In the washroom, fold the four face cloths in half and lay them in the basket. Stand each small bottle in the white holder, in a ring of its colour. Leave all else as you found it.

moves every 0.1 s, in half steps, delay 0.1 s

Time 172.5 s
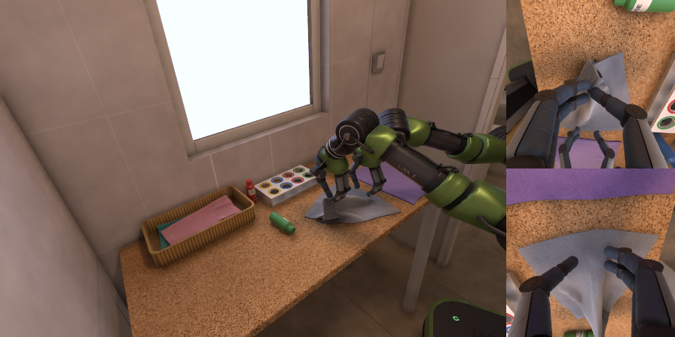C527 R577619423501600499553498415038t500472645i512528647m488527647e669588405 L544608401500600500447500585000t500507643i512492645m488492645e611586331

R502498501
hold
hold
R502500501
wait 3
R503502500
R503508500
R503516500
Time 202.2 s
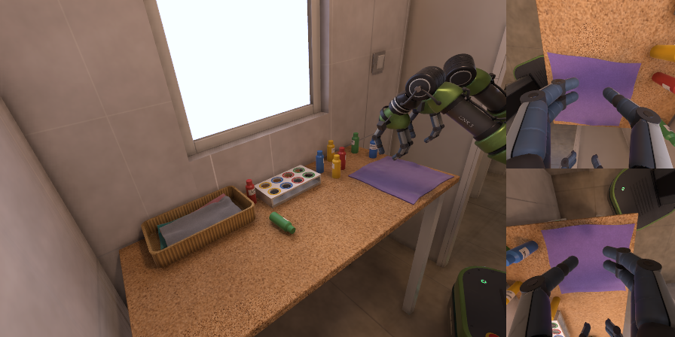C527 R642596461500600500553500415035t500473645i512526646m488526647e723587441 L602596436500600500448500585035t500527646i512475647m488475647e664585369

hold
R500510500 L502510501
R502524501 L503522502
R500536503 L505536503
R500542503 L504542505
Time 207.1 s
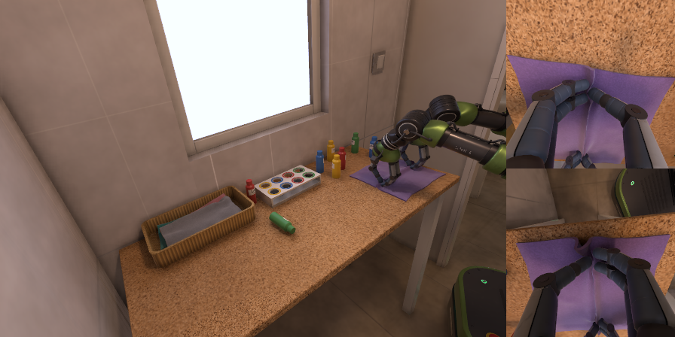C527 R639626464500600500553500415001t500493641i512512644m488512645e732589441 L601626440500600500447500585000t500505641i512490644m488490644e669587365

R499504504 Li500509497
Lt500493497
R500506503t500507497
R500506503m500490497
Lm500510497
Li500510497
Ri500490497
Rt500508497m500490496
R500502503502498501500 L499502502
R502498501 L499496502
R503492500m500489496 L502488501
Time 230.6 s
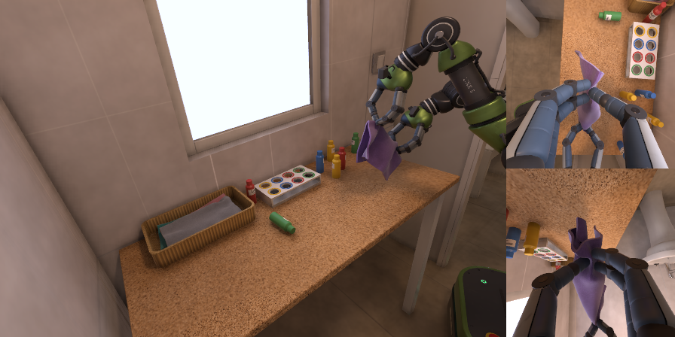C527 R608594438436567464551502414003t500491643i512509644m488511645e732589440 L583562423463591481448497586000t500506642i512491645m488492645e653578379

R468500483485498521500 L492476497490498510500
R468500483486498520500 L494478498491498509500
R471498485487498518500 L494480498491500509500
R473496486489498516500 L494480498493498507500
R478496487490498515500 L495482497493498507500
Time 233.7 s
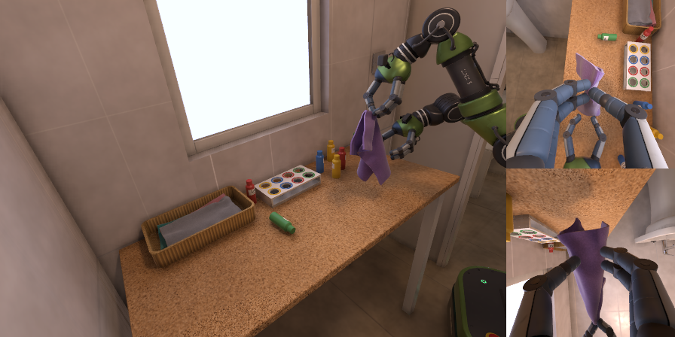C527 R598593433425547453553500415031t500475646i512523647m488524647e732589441 L580555422455585472447500585000t500506642i512492645m488492645e652575384

hold
hold
Rt500497500i500503500m500503500
Rt500493500i500508500m500507500
Rt500493500m500507500
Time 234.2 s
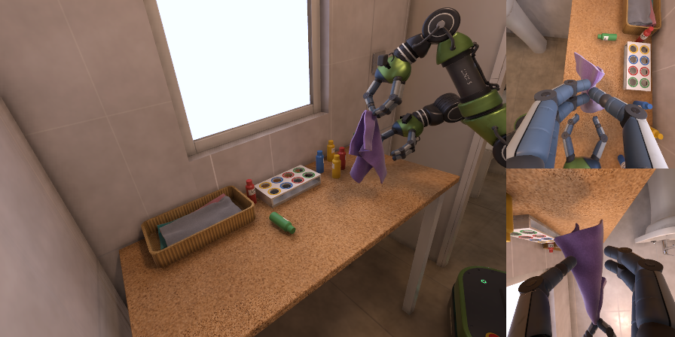C527 R598593433425547453553500415041t500470646i512528647m488528647e732589440 L580555422455585472447500585000t500506642i512492645m488492645e652575384

hold
hold
hold
Rt500497500i500503500m500503500
Rt500492500i500508500m500508500
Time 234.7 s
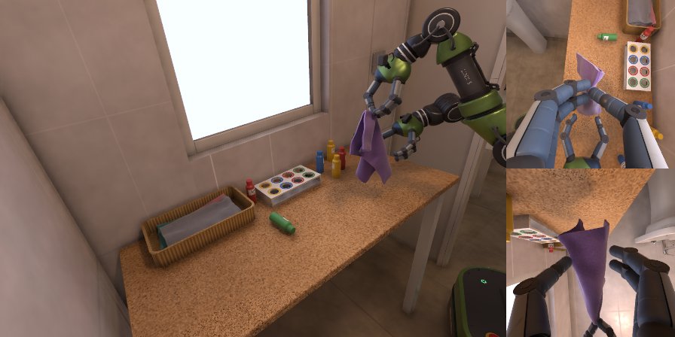C527 R598593433425547453553500415054t500464646i512535647m488535647e732589440 L580555422455585472447500585000t500506642i512492645m488492645e652575384

hold
hold
hold
hold
Rt500497500i500503500m500504500
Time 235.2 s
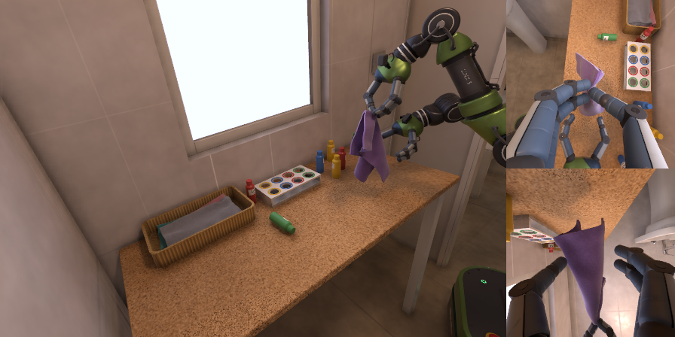C527 R598593433425547453553500415069t500456646i512543647m488542647e732589440 L580555422455585472447500585000t500506642i512492645m488492645e652575384

Rt500495500i500505500m500505500
Rm500505500
hold
hold
hold
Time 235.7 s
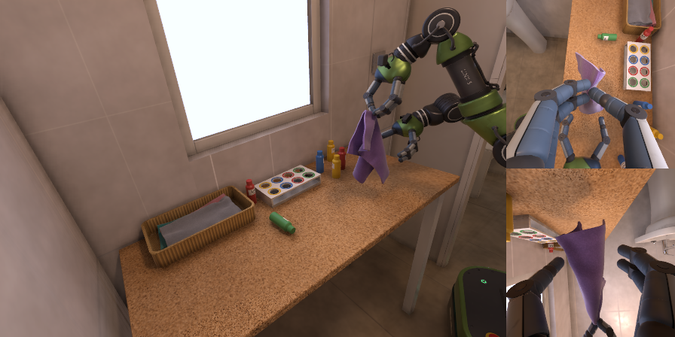C527 R598593433425547453553500415079t500451646i512547647m488547647e732589441 L580555422455585472447500585000t500506642i512492645m488492645e652575384

hold
hold
hold
hold
hold
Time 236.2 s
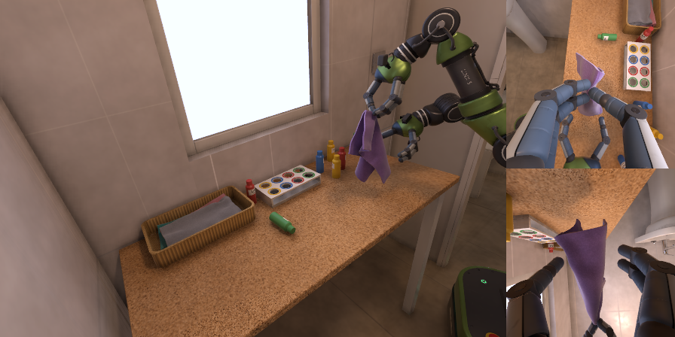C527 R598593433425547453553500415079t500451646i512547647m488548647e732589440 L580555422455585472447500585000t500506642i512492645m488492645e652575384

hold
hold
hold
hold
hold
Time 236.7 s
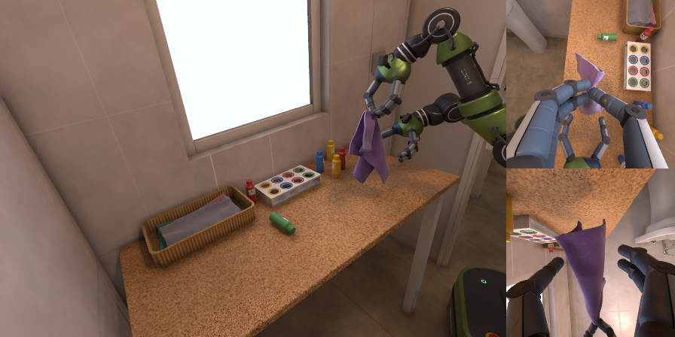C527 R598593433425547453553500415079t500451646i512547647m488548647e732589441 L580555422455585472447500585000t500506642i512492645m488492645e652575384

hold
hold
hold
hold
hold
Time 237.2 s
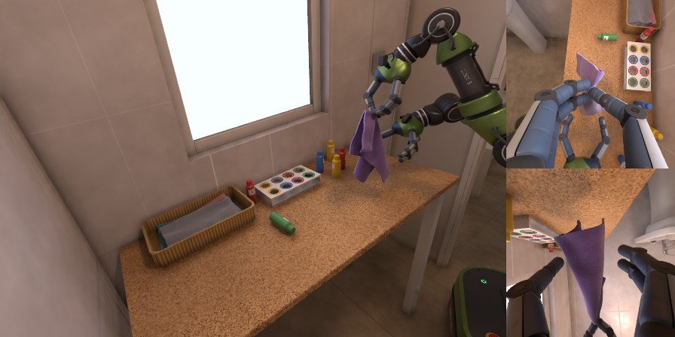C527 R598593433425547453553500415079t500451646i512547647m488548647e732589441 L580555422455585472447500585000t500506642i512492645m488492645e652575384

hold
hold
hold
hold
hold
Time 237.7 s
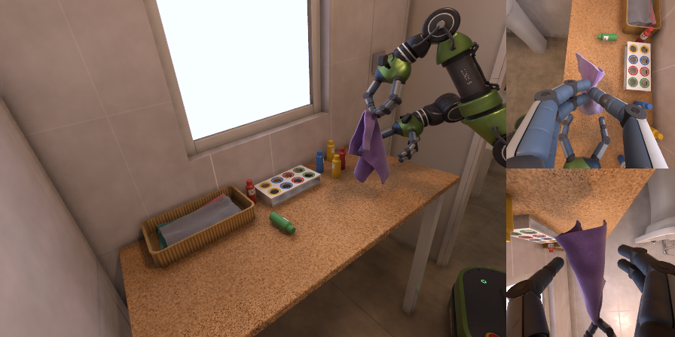C527 R598593433425547453553500415079t500451646i512547647m488548647e732589440 L580555422455585472447500585000t500506642i512492645m488492645e652575384

hold
hold
hold
hold
hold
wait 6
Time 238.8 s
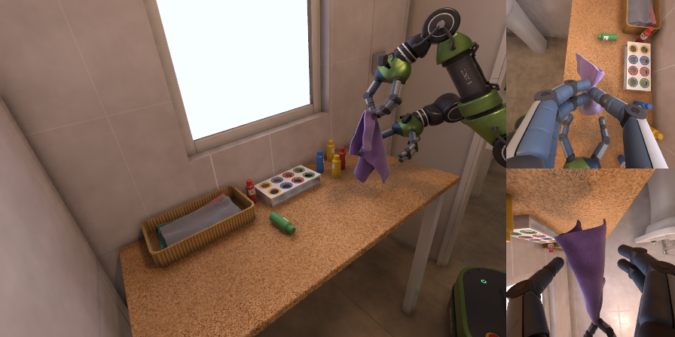C527 R598593433425547453553500415079t500451646i512547647m488548647e732589441 L580555422455585472447500585000t500506642i512492645m488492645e652575384

hold
hold
hold
hold
R498500503500494500500t500497500i500503500m500503500
R493500510498488499500t500495500i500505500m500504500
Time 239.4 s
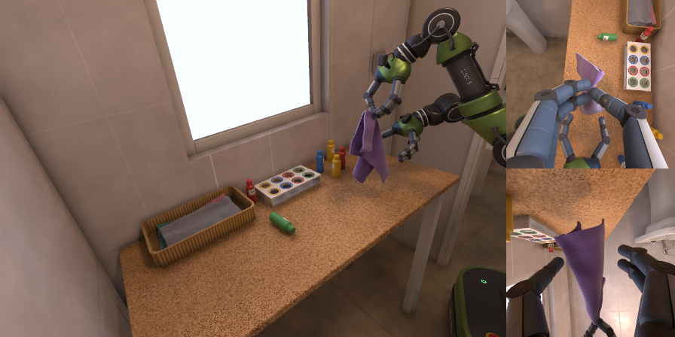C527 R598593432425547453553500415079t500451646i512547647m488548647e732589441 L580555422455585472447500585000t500506642i512492645m488492645e652575384

R490498515497482500500t500495500i500506500m500505500
R490498518494480501500t500496500m500504500
R490500518494478501500t500495500i500505500m500505500
R490498518494476501500i500504500m500505500
R490500518494474501500t500495500i500505500m500506500
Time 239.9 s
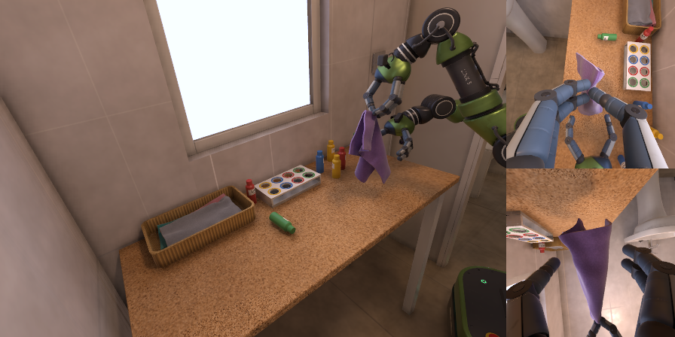C527 R595593436432545442564497423093t500444646i512555647m488554647e728588442 L580555422455585472447500585000t500506642i512492645m488492645e652575384

R489500516494472501500
R490500515494470501500
R489500512494470501500
R490500510493472503500
R488502506493472503500
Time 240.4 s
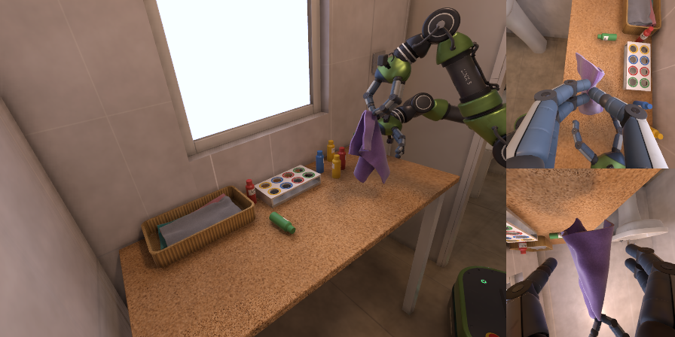C527 R593594438447542427579495439101t500440646i512558647m488559647e720586447 L580555422455585472447500585000t500506642i512492645m488492645e652575384

R486504502495472504500
R483506500496474502500t500502500i500498500m500497500
R482508495494476501500t500504500i500497500
R480508493494478501500t500502500i500498500m500498500
R481508492496478499500t500503500i500498500m500498500
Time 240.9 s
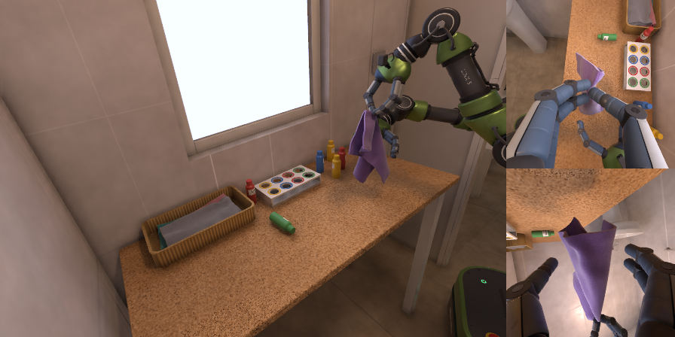C527 R589595438462537416590494457097t500443646i512557647m488557647e710582451 L580555422455585472447500585000t500506642i512492645m488492645e652575384

R483508493497482500500t500511501i500492501m500492501
R491504496499488502500t500502500i500499500m500499500
R497502498t500509500i500493500m500493500
Rt500496499i500502499m500501499
hold
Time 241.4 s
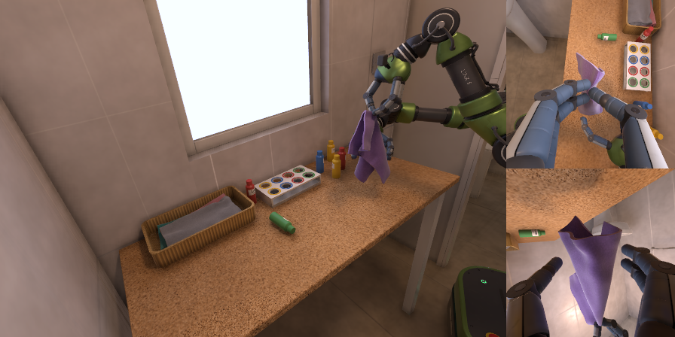C527 R587597437470536411594494466084t500450646i512551647m488552647e702578454 L580555422455585472447500585000t500506642i512492645m488492645e652575384

hold
Rm500502500
Rt500504500i500496500m500496500
R504498498500494497500t500505500i500495500m500495500
R505498496498490496500t500505500i500495500
R505498496496486495500t500505500i500495500m500495500
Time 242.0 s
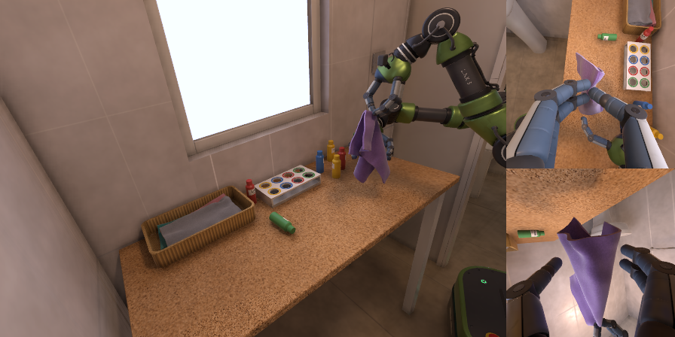C527 R587597437472536411594493468083t500449645i512550647m488550647e702578454 L580555422455585472447500585000t500506642i512492645m488492645e652575384

R505498496496486495500t500501500i500499500m500499500
R505498496498488496500t500505500i500496500m500496500
R504498498t500502500
Rt500506500i500495500m500495500
Rt500503500i500497500m500497500
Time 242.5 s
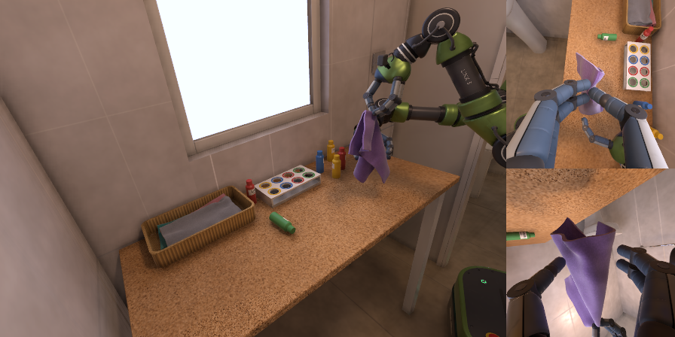C527 R588597437481535408596490476073t500455645i512545646m488545647e698575456 L580555422455585472447500585000t500506642i512492645m488492645e652575384

R503498500t500503500
Rt500509499i500492500m500492500
Rt500503500i500498500m500498500
Rt500508500i500493500m500493500
Rt500501500i500499500m500499500
Rt500502500i500496500m500496500
Rt500503500
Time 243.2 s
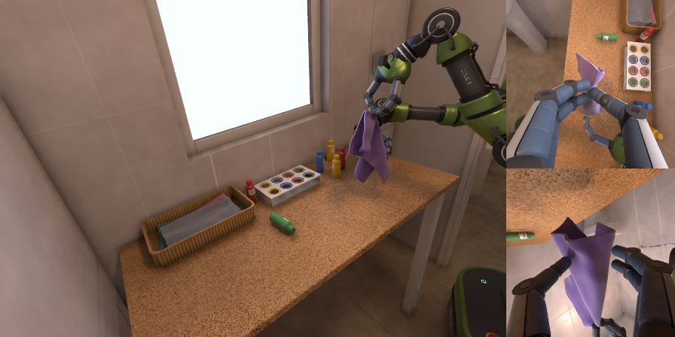C527 R588597437481535408596490476057t500464645i512538647m488538647e698575456 L580555422455585472447500585000t500506642i512492645m488492645e652575384

Rt500507499i500495499m500495499
Rt500501500i500499500m500499500
Rt500506499i500494499m500494499
Rt500499501i500497501m500498501
Rt500504500i500497500m500497500
Rt500501501i500498501m500498501
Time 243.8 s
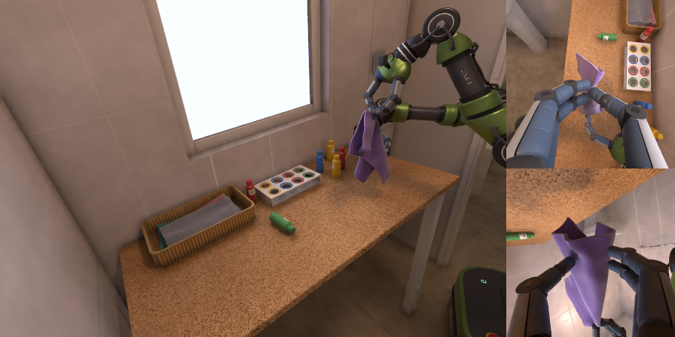C527 R588597437481535408596490476046t500469645i512532646m488532646e698575456 L580555422455585472447500585000t500506642i512492645m488492645e652575384

Rt500504500i500497500m500497500
Rt500510498i500492499m500492499
Rt500502500i500498500m500498500
Rt500507499i500494499m500494499
Rt500511497i500490498m500490498
Rt500516495i500487497m500487497
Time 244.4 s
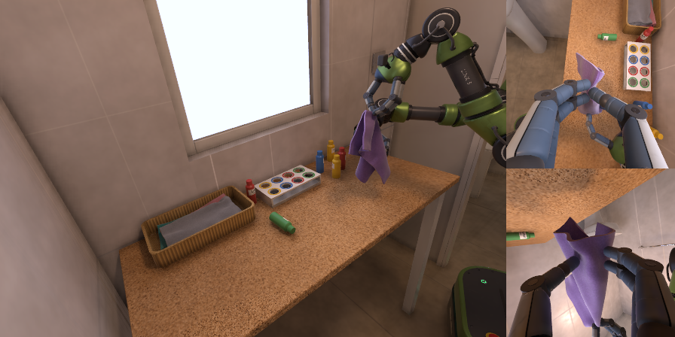C527 R588597437481535408596490476034t500475645i512527646m488527646e698575456 L580555422455585472447500585000t500506642i512492645m488492645e652575384

Rt500514495i500488497m500488497
Rt500510497i500491498m500490498
Rt500506499i500493499m500493499
Rt500505499i500494499m500494499
Rt500505499i500494499m500494499
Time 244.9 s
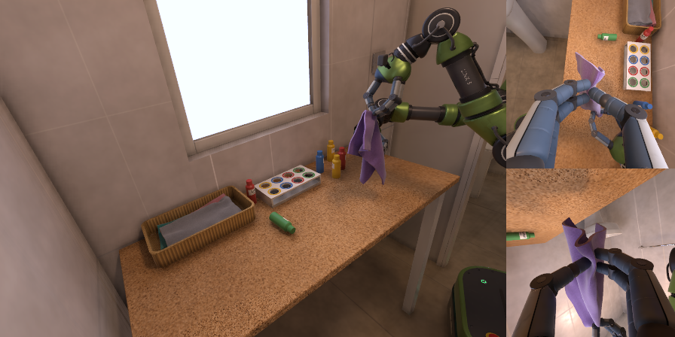C527 R588597437481535408596490476003t500492640i512512643m488512643e698575456 L580555422455585472447500585000t500506642i512492645m488492645e652575384

Rt500506499i500494499m500494499
Rt500507498m500493498
Ri500493498
Rt500508497i500492498m500492498
Rm500492497
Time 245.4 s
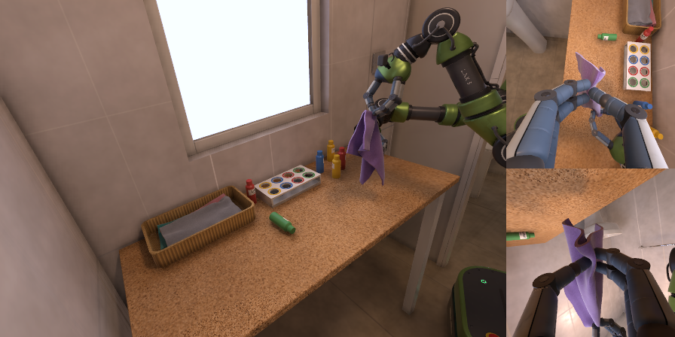C527 R588597437481535408596490476001t500493641i512511644m488511644e698575456 L580555422455585472447500585000t500506642i512492645m488492645e652575384

Ri500492497
Rt500509496i500492497m500491497
hold
hold
hold
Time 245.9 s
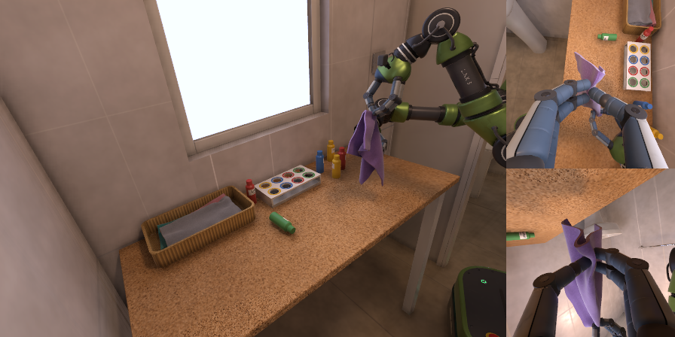C527 R588597437481535408596490476000t500493642i512510645m488511645e698575456 L580555422455585472447500585000t500506642i512492645m488492645e652575384

Rt500510496
hold
Ri500491497
Rm500490496
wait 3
Rt500510495
R503498500
R510500502504502498500 L503502500501500498500
R518500505511506495500 L504506501505500496500
R524500507515508493500 L506510499506500495500
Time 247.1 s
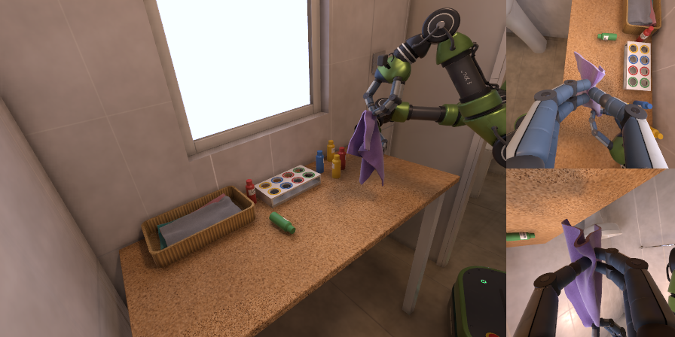C527 R588597437480536409596489475000t500493642i512510645m488511645e698575456 L580555422455585472447500585000t500506642i512492645m488492645e652575384

R527498507515510493500 L508510499506500495500
R529498508516510491500 L508510499506502495500
R530498509517512493500 L507512500506502495500
R532498510518512491500 L506512499507500493500
R534496511520512489500 L507514500507500493500
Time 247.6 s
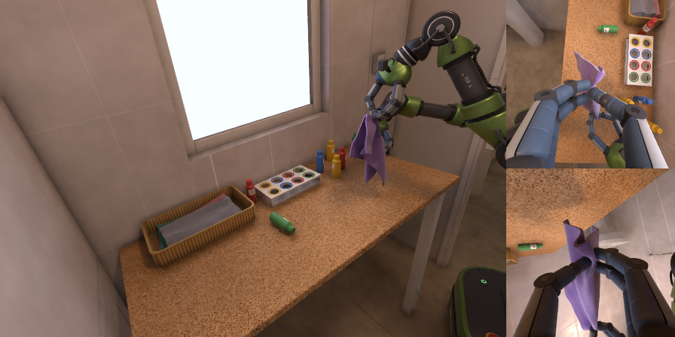C527 R594597439476548416593488466000t500493642i512510645m488510645e705579454 L581558422459588477448498585000t500506642i512492645m488492645e652576382

R534496511521512490500i500491496 L508514499507500493500
R535496510522512489500 L508516499507502493500
R535496510522512489500 L508516499509500491500
R536494508522512489500 L508516499509500491500
R536492508522514489500 L508516499509500491500
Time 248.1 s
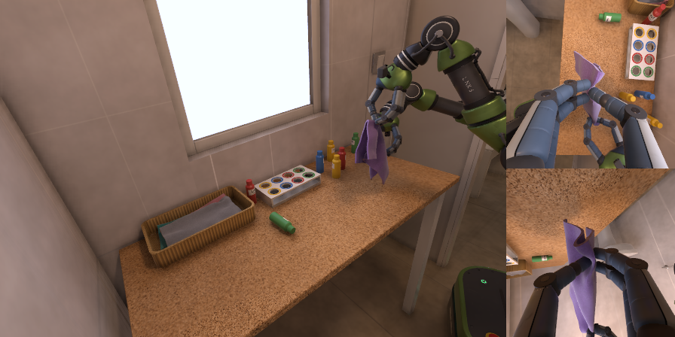C527 R601597442473563427588487455000t500493642i512510645m488510645e711583451 L583562422464592482448496585000t500506642i512492645m488492645e653577379

R536492508522514489500 L510518500509502491500
R536492508524514487500 L510518500509502491500
R536492508525514488500 L510518500509502491500
R534490507525514488500 L508518499510500492500
R534490507525514488500 L508518499510500492500
